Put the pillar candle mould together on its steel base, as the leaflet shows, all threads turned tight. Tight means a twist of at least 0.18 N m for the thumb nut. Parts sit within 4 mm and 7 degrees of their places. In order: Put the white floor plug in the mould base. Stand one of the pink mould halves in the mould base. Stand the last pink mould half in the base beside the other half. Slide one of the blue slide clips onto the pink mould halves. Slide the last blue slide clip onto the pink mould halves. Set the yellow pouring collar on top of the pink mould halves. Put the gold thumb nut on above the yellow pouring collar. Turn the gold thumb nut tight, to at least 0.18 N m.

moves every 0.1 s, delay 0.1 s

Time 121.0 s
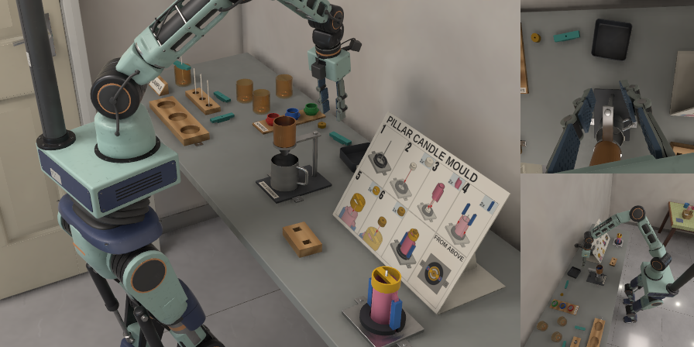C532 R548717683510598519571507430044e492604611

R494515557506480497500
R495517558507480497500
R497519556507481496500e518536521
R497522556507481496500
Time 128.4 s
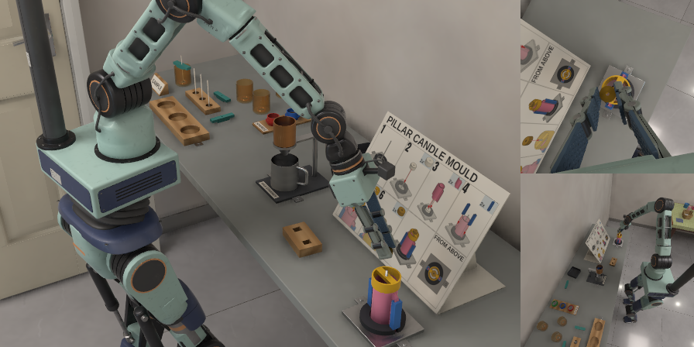C532 R561720533541590482460500408025e470597566

R501507498
hold
hold
hold
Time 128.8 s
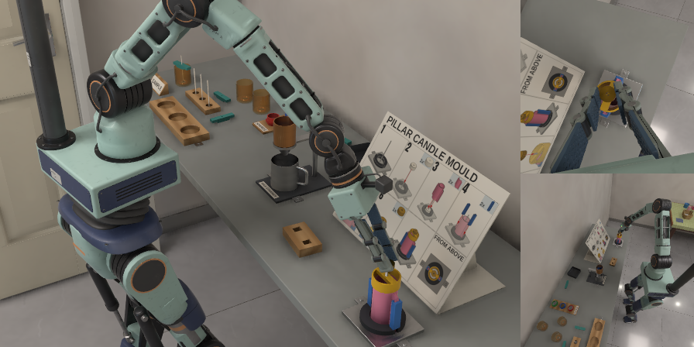C532 R562723531542589480456501410025e473599567

hold
R500502501499500500500
R500505501498500499500
R500506501498500499500
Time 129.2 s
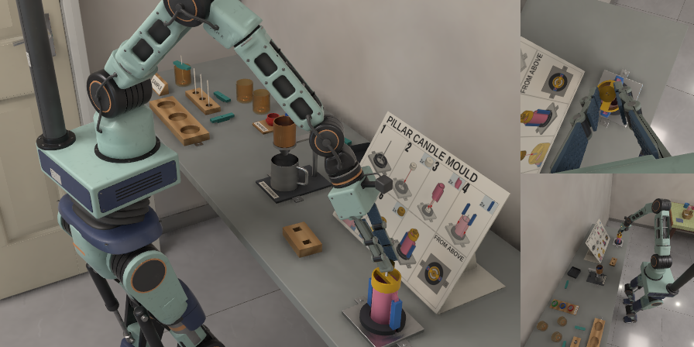C532 R562724531542588479456500410025e473599567

R500506501
R500506500
R500506500
R500506500
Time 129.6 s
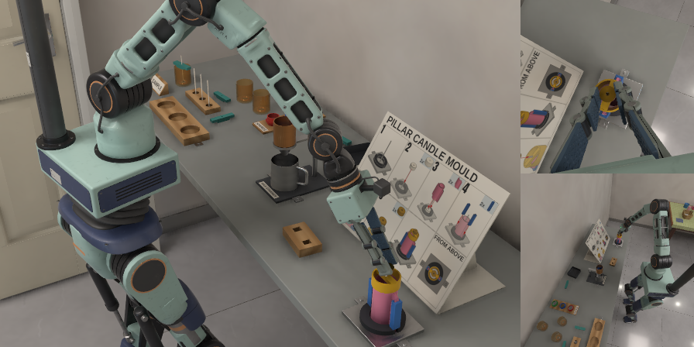C532 R561727532543588478456499410025e476600569

R500505500
R501505500
R500500500
hold
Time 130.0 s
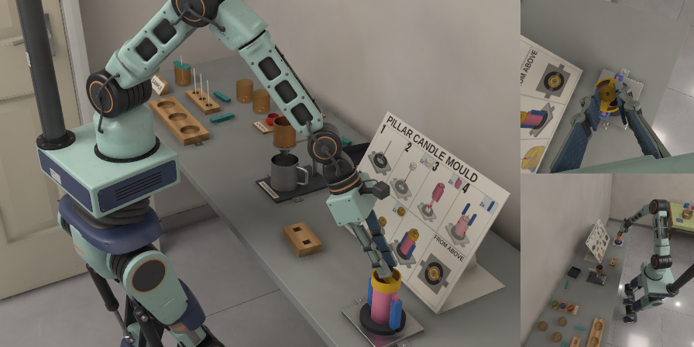C532 R561727532543588478456499410025e477600569

hold
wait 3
R500500499500500500513
hold
hold
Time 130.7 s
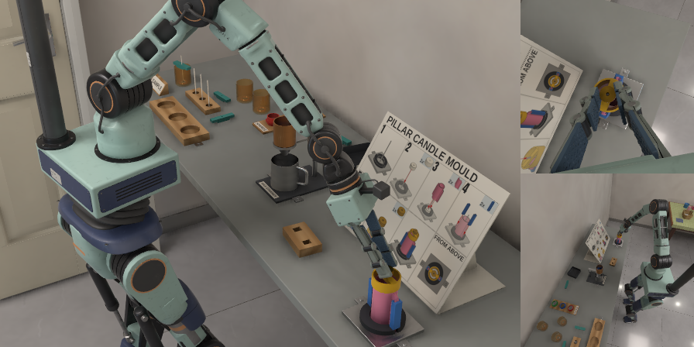C532 R561727532543588478456499410025e476600569

hold
hold
R501500500501500503500
R501500500503500507500
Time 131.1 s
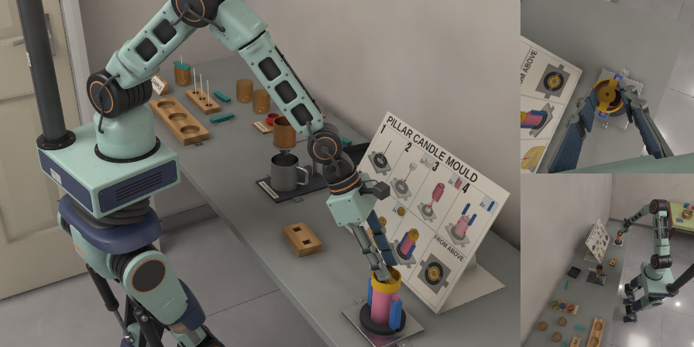C532 R561727531543588478456499410038e476600569

R501500499505500511500
R502500499507500514500
R502500500508500516500
R501500500508500517500
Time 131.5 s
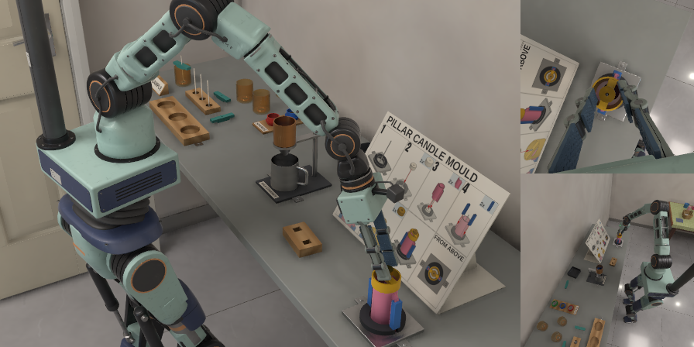C532 R562727531529594484456499410038e476605563

R501500499508500516500
R501501499507500515500
R500501500506500511500
R500500501504496507500
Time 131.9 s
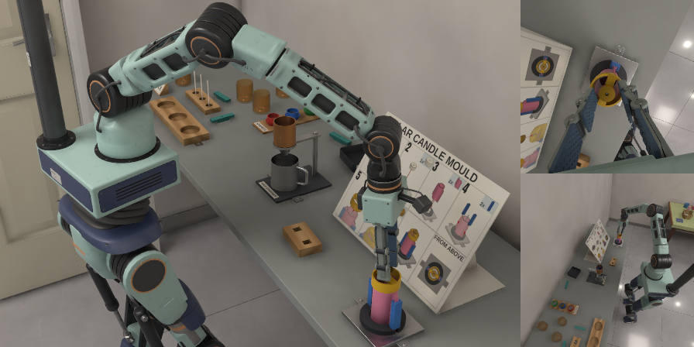C532 R562727531506600496456499410038e484617558

R500499500501478504500
R500500499499459501500e497507491
R500500499499450499500
R499500499499448500500
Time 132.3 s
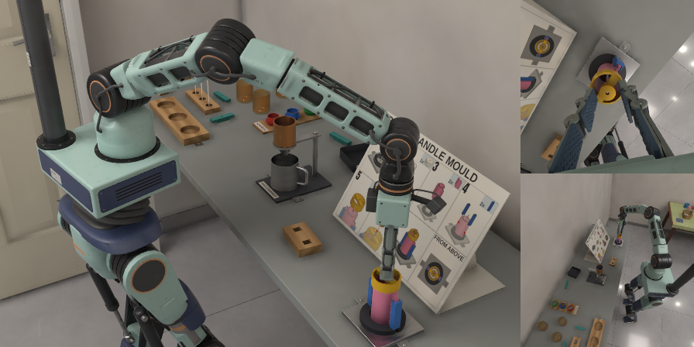C532 R563727531499600499496499400038e485623554

R500500500499447500500
R501500501500448500500
R500499500500447500500e492506488
R500500500500447499500
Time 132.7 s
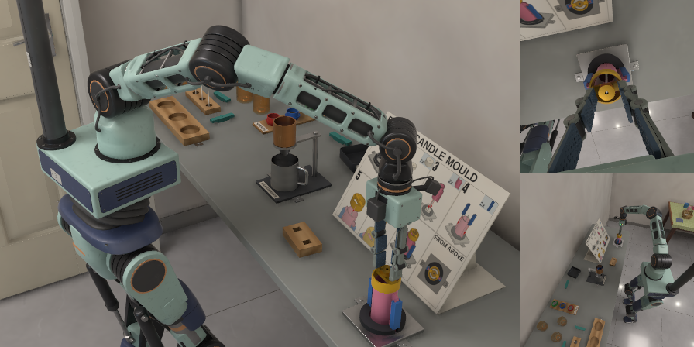C532 R562727531499600499560499420038e483624552

R500501499500447499500
R500500500499449500500
R500499500499448500500
R500500500499447500500e494509489
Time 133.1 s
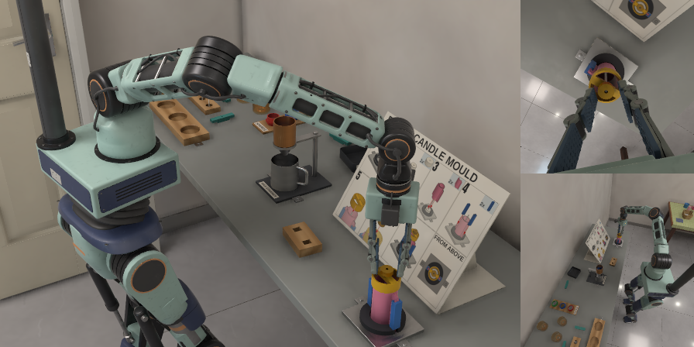C532 R562727531501600499599499486038e481627547

R500500499500447500500
R500500500500447500500
R500500500500447499500
R500500500499450499500
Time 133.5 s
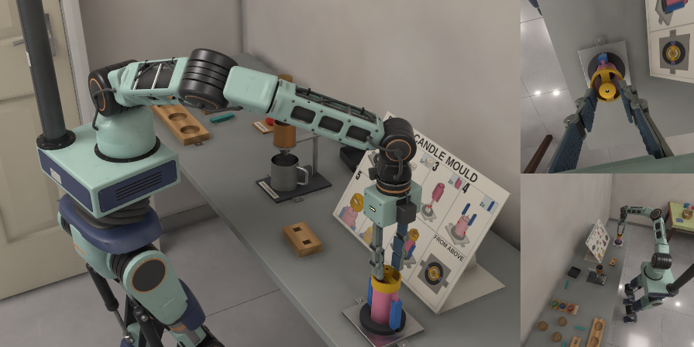C532 R562727531501600500580499560038e479630543

R500500500499470500500
R500500501500490500500
hold
hold
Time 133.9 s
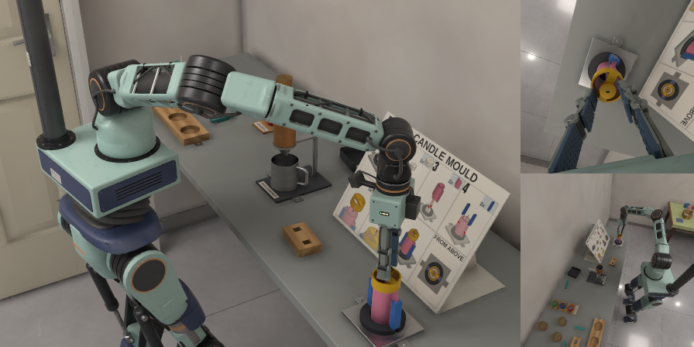C532 R562727531501600500543499590038e478632542

R500501501500500501500
R500502502500500502476
R500502501500500502500
hold
